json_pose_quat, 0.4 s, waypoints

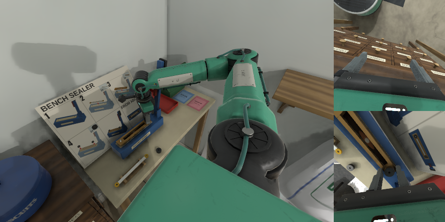R 483 -452 88, -1 0 -100, 86 -51 0, 33. L 396 420 148, 0 0 -100, 0 100 0, 110. Base. Head -56 43. Camera 109 -69 629, 40 -61 -68, -83 -56 1
{"right": {"position": [0.483, -0.452, 0.088], "rotation": [0.000, -0.868, -0.496, 0.003], "gripper": 0.033}, "left": {"position": [0.396, 0.420, 0.148], "rotation": [0.002, 0.000, -1.000, 0.000], "gripper": 0.110}, "base": [0.000, 0.000, 0.000], "head": [-0.979, 0.744]}

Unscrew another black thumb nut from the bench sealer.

{"right": {"rotation": [0.001, -0.969, -0.248, 0.004], "gripper": 0.019}, "left": {"rotation": [0.003, 0.000, -1.000, 0.001]}, "head": [-0.977, 0.745]}
